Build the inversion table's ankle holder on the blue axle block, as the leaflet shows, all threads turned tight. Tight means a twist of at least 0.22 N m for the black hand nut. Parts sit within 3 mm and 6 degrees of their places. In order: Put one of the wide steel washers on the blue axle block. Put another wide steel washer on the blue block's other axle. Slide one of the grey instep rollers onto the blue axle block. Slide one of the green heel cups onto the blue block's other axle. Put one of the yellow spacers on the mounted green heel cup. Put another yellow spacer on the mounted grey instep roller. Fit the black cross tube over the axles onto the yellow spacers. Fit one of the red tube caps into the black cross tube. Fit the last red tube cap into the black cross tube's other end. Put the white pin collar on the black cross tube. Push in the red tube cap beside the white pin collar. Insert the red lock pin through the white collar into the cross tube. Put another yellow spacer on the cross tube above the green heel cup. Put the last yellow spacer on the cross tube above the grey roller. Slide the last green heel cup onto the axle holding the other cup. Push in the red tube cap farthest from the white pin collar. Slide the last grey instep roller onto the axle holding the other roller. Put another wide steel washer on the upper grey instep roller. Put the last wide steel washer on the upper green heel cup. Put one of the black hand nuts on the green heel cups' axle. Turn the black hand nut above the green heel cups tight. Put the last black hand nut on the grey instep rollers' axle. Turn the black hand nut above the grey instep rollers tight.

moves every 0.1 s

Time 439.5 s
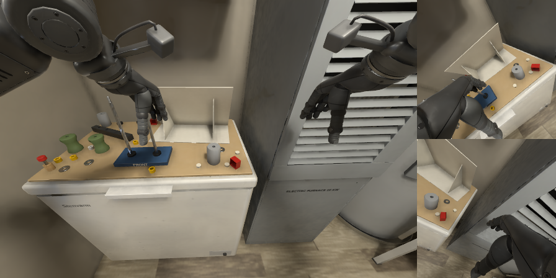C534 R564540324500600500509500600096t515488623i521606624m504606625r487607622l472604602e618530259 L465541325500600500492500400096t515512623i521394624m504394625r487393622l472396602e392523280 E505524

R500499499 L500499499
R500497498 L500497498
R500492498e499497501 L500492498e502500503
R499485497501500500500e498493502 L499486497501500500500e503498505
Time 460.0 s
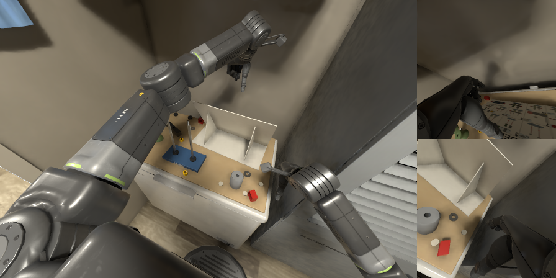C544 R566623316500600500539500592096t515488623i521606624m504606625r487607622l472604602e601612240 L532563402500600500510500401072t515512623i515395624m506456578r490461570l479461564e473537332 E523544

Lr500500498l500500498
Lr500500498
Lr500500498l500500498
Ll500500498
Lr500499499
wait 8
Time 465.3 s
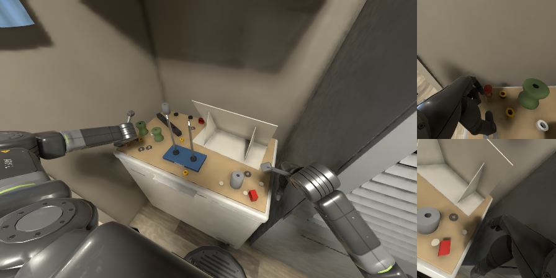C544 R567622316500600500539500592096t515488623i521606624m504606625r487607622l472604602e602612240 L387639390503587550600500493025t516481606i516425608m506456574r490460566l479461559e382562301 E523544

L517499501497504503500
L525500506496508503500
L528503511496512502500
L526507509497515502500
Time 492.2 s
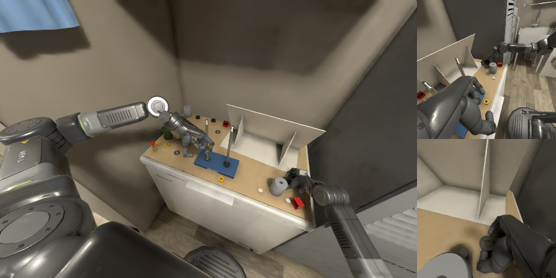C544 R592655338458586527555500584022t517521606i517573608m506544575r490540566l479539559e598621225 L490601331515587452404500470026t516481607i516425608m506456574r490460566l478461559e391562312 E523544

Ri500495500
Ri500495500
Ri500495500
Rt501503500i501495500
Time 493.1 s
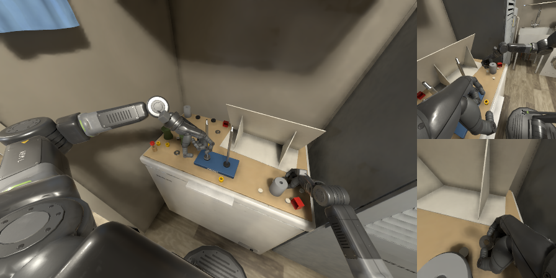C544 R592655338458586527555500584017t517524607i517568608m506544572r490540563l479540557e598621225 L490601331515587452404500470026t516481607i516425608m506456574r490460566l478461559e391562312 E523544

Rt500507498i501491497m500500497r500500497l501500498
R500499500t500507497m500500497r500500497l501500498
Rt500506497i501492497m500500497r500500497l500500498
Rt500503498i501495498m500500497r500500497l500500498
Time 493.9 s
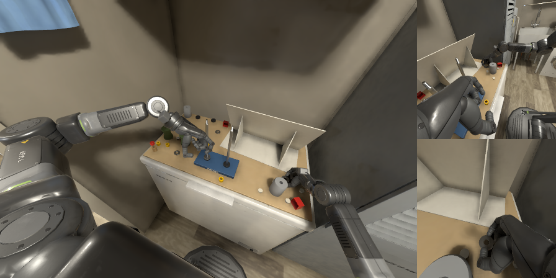C544 R592652338458586527555500584017t517524607i517568608m506544565r490541558l479540553e598620225 L490601331515587452404500470026t516481607i516425608m506456574r490460566l478461559e391562312 E523544

R501476499r500502500l500501500
R500463499
R497454500500499500500
R492449502500498500500
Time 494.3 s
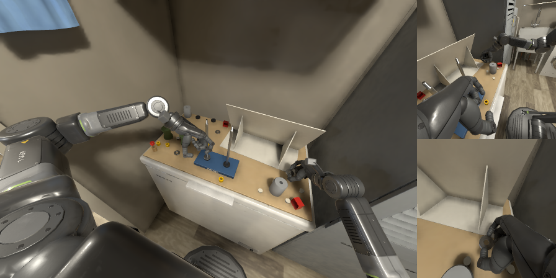C544 R591637338458586527554500584017t517524607i517568608m506544565r490542558l478541553e601618227 L490601331515587452404500470026t516481607i516425608m506456574r490460566l478461559e391562312 E523544

R483450504500496500500
R472454507500494500500
R464460509500492500500i501494498
R460462510500491500500t500504498r499500499l500500499
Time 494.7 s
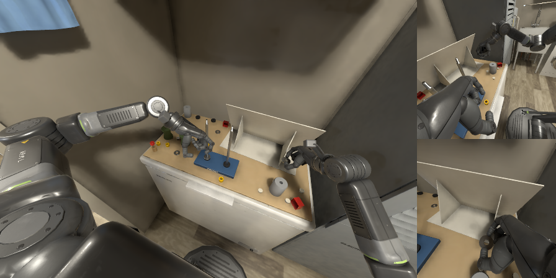C544 R579618341456587523547500588017t517524607i517568608m506544565r490542558l478541553e602614237 L490602331515587452404500470026t516481607i516425608m506456574r490460566l478461559e391562312 E523544

R459463510500491500500t500505498i501493497m500501499
R460463510500491500500r500501498
R459463511500490501500l500500499
R460463510500491501500m500500499
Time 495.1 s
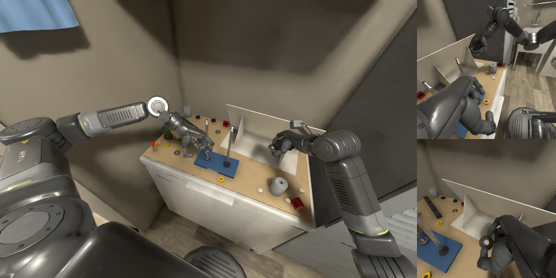C544 R561603346453586517534500594017t517524607i517568608m506545564r490543556l478541551e598609251 L490602331515587452404500471026t516481607i516425608m506456574r490460566l478461559e391562312 E523544

R460463510500491500500
R460464510500491500500
R458467510501490500500e489474532
R454471510501490500500e497467529
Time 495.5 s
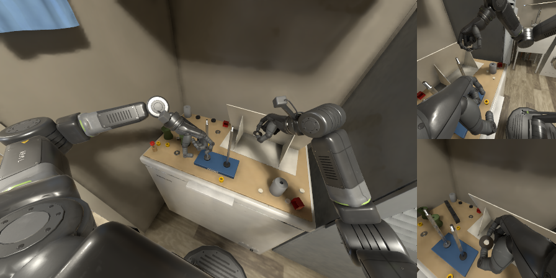C544 R543589350451587511521500598017t517524607i517568608m506545563r490543556l478541551e593600266 L490602331515587452404500470026t516481607i516425608m506456574r490460566l478461559e392562312 E523544

R453477511501490500500e501462527
R455485511500490501500t499506497i501492497e495467524
R460491510500491501500t500507497i502491496e487479520
R470496507500494501500t500508497i502490496e484490514
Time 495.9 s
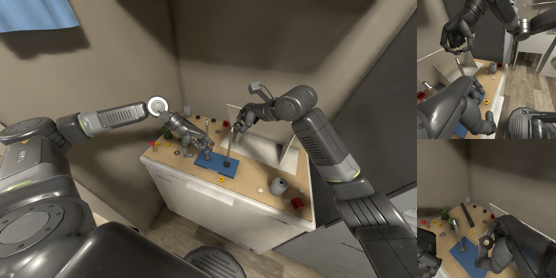C544 R525584355450587503508500600017t517524607i517568608m506545563r490543556l478541551e590586276 L491601331515587452404500471026t516481607i516425608m506456574r490460566l478461559e392562312 E523544

R481499504501496500500t500506497i502491497
R492498501501498500500t500504498i501494498
Rt499503498i500495498
Rt500503498m500500501r500499501l501500501
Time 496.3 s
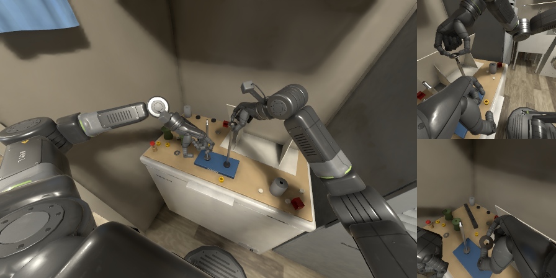C544 R521584356450587503505500600017t517524607i517568609m506545563r490543556l478541551e587585278 L491602331515587452404500470026t516481607i516425608m506456574r490460566l478461559e392562312 E523544

Rm500500502
hold
hold
R501500499
R502501499
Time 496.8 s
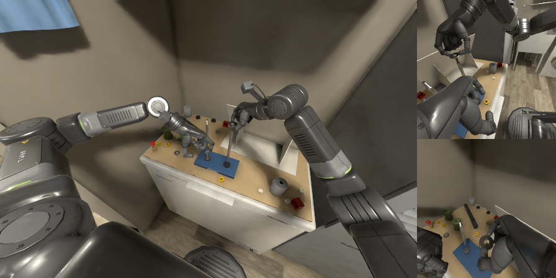C544 R521584356450587503505500600017t517524607i517568609m506545565r490542557l478541552e587586278 L491602331515587452404500470026t516481607i516425608m506456574r490460566l478461559e392562312 E523544

R503502500501500501500
R503502500
R502502499
R501503499
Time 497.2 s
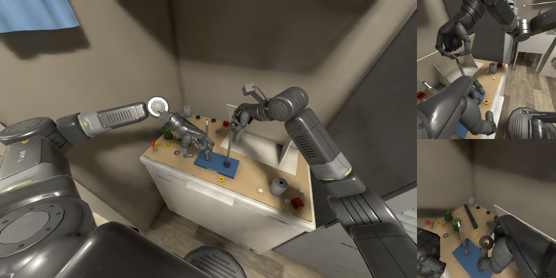C544 R522585356449586503505499600017t517524607i517568609m506545565r490542557l478541552e588587277 L491602331515587452404500470026t516481607i516425608m506456574r490460566l478461559e392562312 E523544

R500504498
R500504498
R500504498
R500504499
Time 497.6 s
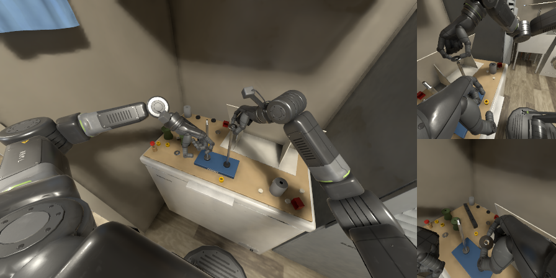C544 R522587356449586503505499600017t517524607i517568609m506545565r490542557l478541552e588588277 L491602331515587452404500470026t516481607i516425608m506456574r490460566l478461559e392562312 E523544

R501504499
R501504498
R501504498
R500504498
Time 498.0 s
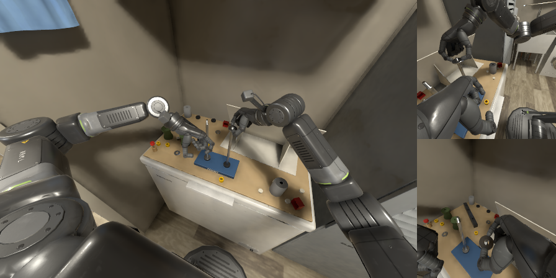C544 R522590356449586503505499600017t517524607i517568609m506545565r490542557l478541552e588589276 L491602331515587452404500470026t516481607i516425608m506456574r490460566l478461559e392562312 E523544

R500504499
R500504499
R501503498
R501498499t499503498
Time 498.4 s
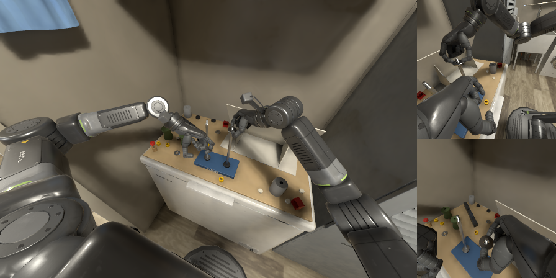C544 R522591356449586503505499600017t517524607i517568609m506545565r490542557l478541552e588590276 L491602331515587452404500470026t516481607i516425608m506456574r490460566l478461559e392562312 E523544

Rt498504498i501494497
Rm500500499
Rt499504498
R501499499r499501499
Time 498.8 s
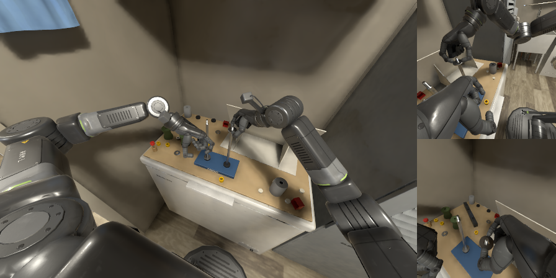C544 R522591356449586503505499600017t516524607i517568608m506545564r490542557l478541552e588590276 L491602331515587452404500470026t516481607i516425608m506456574r490460566l478461559e392562312 E523544

hold
R501499498t500505497i501493497l500500499
R501499498500501500500t500504498i501494498m500500499
R502499497t500503498i501495498m501500500
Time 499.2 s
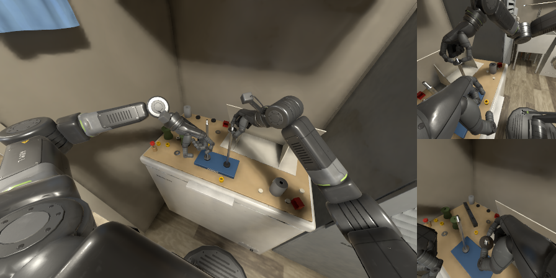C544 R522591356449586504506499600017t517524607i517567608m506545564r490543556l478541551e588590276 L491602331515587452404500470026t516481607i516425608m506456574r490460566l478461559e392562312 E523544

R502500497m500500501r500499501l501500501
R501501497
R501501498t499503498
R501501498
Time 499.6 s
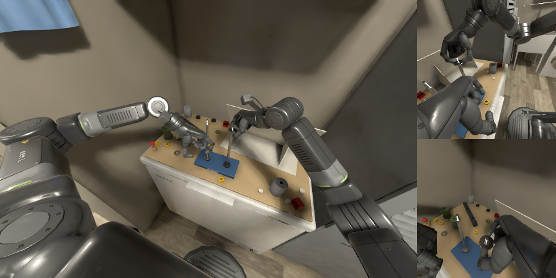C544 R522592356449586504506499600017t517524607i517568608m506545565r490542557l479541552e588591275 L491602331515587452404500470026t516481607i516425608m506456574r490460566l478461559e392562312 E523544

hold
R501500498
Rt499503498i501493498
Ri501494498
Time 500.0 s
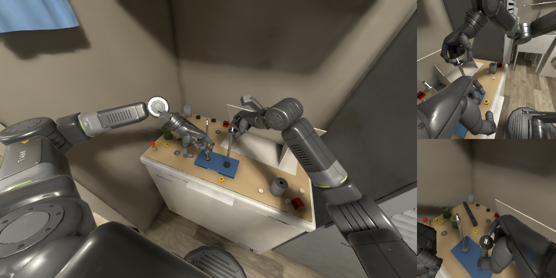C544 R522592356449586504506499600017t517524607i517568609m506545565r490542558l479541552e588591275 L491602331515587452404500470026t516481607i516425608m506456574r490460566l478461559e392562312 E523544

R501501498t499504498i501493497m500500499r500501499
R501510498t499502499i501494498
R501520499t499503498
R501530499t499504498i501493497
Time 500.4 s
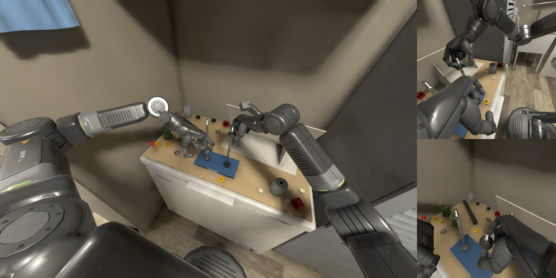C544 R522597356449586504506499600017t517525607i518568609m506545564r490543557l479541552e588593274 L491602331515587452404500470026t516481607i516425608m506456574r490460566l478461559e392562312 E523544

R501535498t499503498l500500499
R501537498i500494497m500500501
R501537498l501500500
R501538498t499504498i501493497l501500500
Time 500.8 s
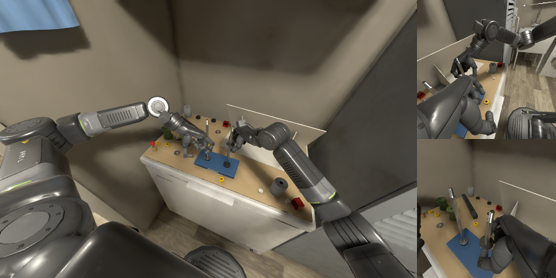C544 R522614356449586504506499600017t517525607i517568609m506545564r490543557l479541552e587601268 L491602331515587452404500470026t516481607i516425608m506456574r490460566l478461559e392562312 E523544

R501537499i501492497m500500499
R501537499t500505497i502491496l500500499
R501537498t500506497i502490496r500500499
R501537498i502491496m500500499
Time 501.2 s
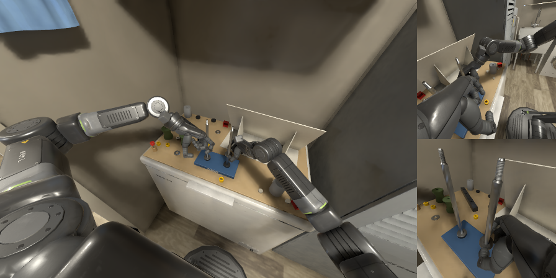C544 R522628356449586504506499600017t517525607i517568609m506545564r490543556l478541551e585608264 L491602331515587452404500470026t516481607i516425608m506456574r490460566l478461559e392562312 E523544

R501537499i501490496e496510492
R501536499t499507497l500501500e496509493
R501532499t499506498i501491496e495508494
R501524498i502490496
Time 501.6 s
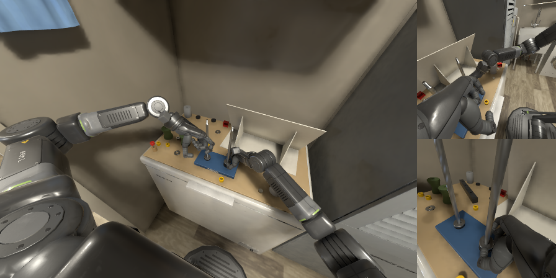C544 R522645356449586504506499600017t517525607i517568609m506545563r490543556l478542551e584612260 L491602331515587452404500470026t516481607i516425608m506456574r490460566l478461559e392562312 E523544

R501515498t499507497
R501507498
hold
hold
hold
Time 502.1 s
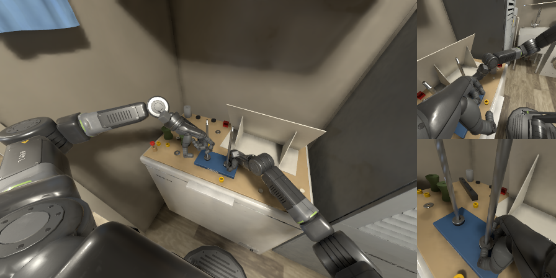C544 R522648356449586504506499600017t517525607i518568609m506545563r490543556l478542551e583613259 L491602331515587452404500470026t516481607i516425608m506456574r490460566l478461559e392562312 E523544

Lt500502504i500496506m500500505r500500501
Lt502510513i500486515m499497522r499501515l501503507
Lt502521517i502476516m498474543r498490540l501499528
Lt498527511i504479509m498451542r496456553l497473546
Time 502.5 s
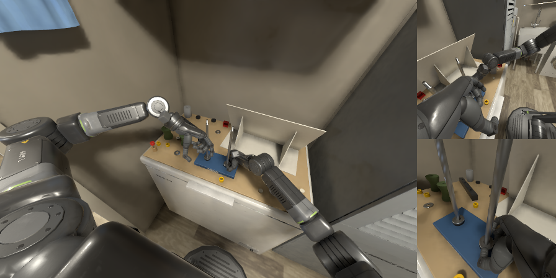C544 R522648356449586504506499600017t517525607i518568609m506545563r490543556l478542551e583613259 L491602331515587452404500470046t518492620i516409623m505452599r490461585l480464570e392562312 E523544

Lt498520503i505489502m499443526r498440538l492443537
Lt498510499i503494499m500466507r499447514l493442515
Lt499504499m500482500r501475501l496461496
Lr500488498l500484494
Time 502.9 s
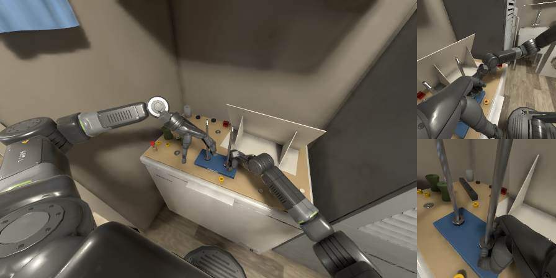C544 R522648356449586504506499600017t517525607i518568609m506545563r490543556l478542551e583613259 L491602331515587452404500471096t515512623i521395624m504396625r487398623l472400605e392562312 E523544

Ll500493496
R501499499500500500500 Lr500496499
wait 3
Rt500506498i501492497 Lt500492501i500506501m500503500r500502500l500503502
Rt500502499i500497499 Lt500486501i500512501m500509500r500508500l500507504
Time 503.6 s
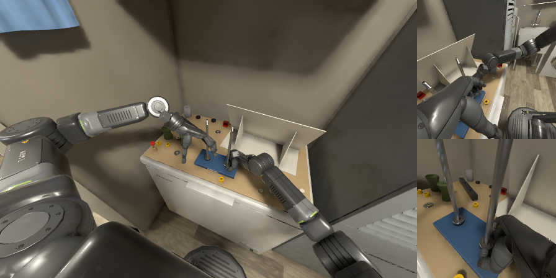C544 R522648356450586504506499600017t517525607i518568609m506545563r490543556l478542551e583613260 L491602331515587452404500470096t515511623i521396624m504394625r487393622l472398604e392562312 E523544

Rt500499500i500501500 Lt500485501i500515501m500513500r500512500l500510505
Lt500492500i500506500m500513500r500511500l500504502
Rt500497500i500502500 Lt500496500i500504500m500506500r500504500l500503501
Ri500503500 Lt500497500m500500501r500505500l500502501
